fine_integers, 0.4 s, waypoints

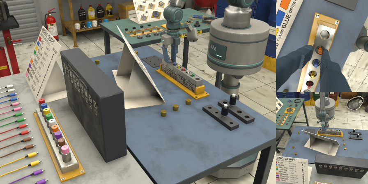R 509 40 94, -3 0 -100, -100 0 3, 22. Base. Camera 1344 1219 726, -40 -77 -50, -88 48 -2
50858,4013,9420,22083,-22059,-421,2218,0,0,0

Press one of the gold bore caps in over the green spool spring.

50718,4143,10922,22084,-22053,-424,2218,-2,24,0
